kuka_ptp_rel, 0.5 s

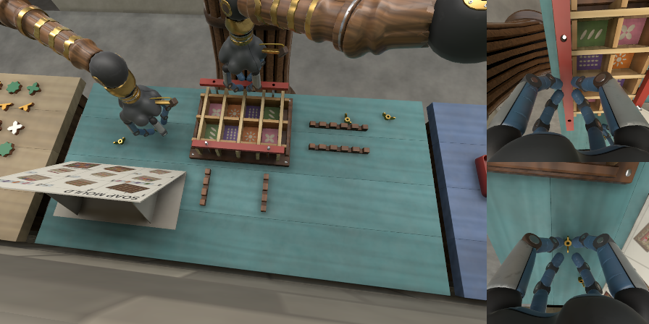R joints 71 70 -124 126 53 -77 106, 445 -273 868, 0 0 -100, 76 -65 0, 31, tips 0 -25 179, 25 -1 178, 0 26 179, -25 0 179. L joints 19 85 -125 140 58 -73 -10, 307 24 947, 1 -1 -100, 74 67 0, 24, tips 0 22 177, 22 -5 176, 4 -22 176, -21 4 176. Torso joints 462. Base. Camera 804 115 1604, -32 -9 -94, -11 99 -6

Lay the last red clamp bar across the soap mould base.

R: GRIP(31.1)
L: PTP_REL {A1 0.26, A2 -0.02, A3 -0.19, A4 0.12, A5 -0.21, A6 0.03, A7 -0.08}
L: GRIP(9.3)
